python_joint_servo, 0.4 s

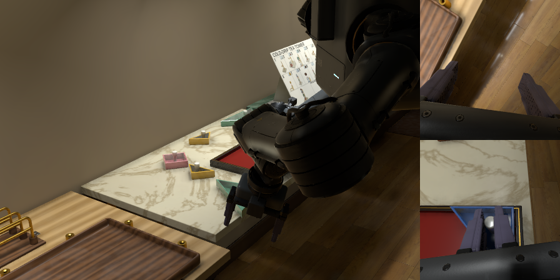R joints -54 33 14 104 52 -82 -101, 27 -664 88, -38 -67 -64, -87 50 0, 17. L joints 76 57 -107 141 -52 -31 -131, 281 133 199, 15 -35 -93, -92 30 -26, 94. Torso joints 544. Base. Camera 401 1092 770, -4 -93 -36, -100 6 -4
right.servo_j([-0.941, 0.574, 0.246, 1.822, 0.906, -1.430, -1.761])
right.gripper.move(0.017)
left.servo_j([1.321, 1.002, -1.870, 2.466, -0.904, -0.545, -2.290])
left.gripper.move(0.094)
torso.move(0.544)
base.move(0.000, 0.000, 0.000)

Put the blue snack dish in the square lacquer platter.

right.servo_j([-0.928, 0.560, 0.246, 1.803, 0.895, -1.411, -1.761])
right.gripper.move(0.000)
